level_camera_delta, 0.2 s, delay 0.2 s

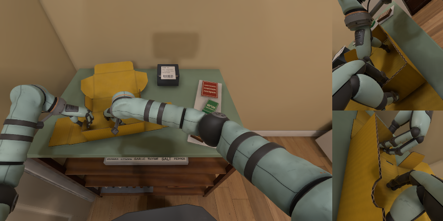R -214 524 380, 5 99 13, -88 -2 47, 81, tips 14 -10 102, 18 84 105, 4 89 105. L -319 498 345, 0 100 -2, -94 0 -34, 0, tips 14 -31 104, 19 -40 104, 4 -43 106. Base. Camera 537, 1 76 65, 100 -1 0

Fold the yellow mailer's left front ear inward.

R502511502500500499488t500504501i502489502m500500499 L503484484507500503500t502479491i497510495m500508496 B500500500
